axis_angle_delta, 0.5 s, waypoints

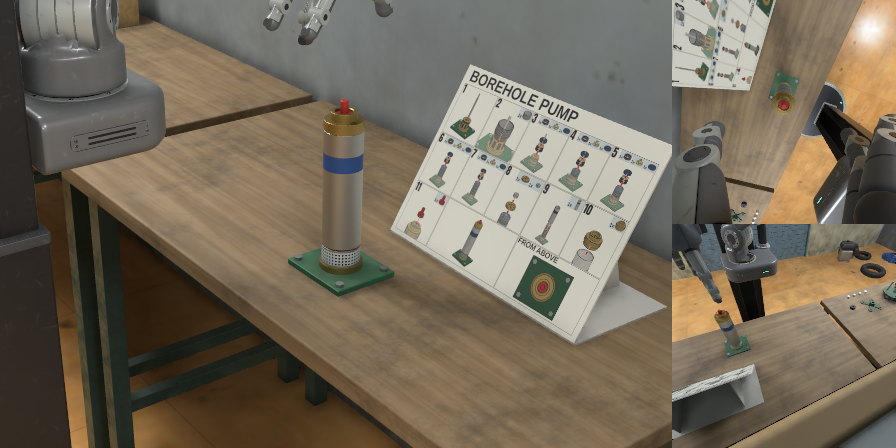R 392 -181 402, 0 0 -100, -96 -28 0, 152, tips 0 -93 176, 30 122 159, 0 90 178, -30 125 157. Base. Camera -523 -1358 806, 55 71 -44, 80 -60 2

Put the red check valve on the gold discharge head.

done
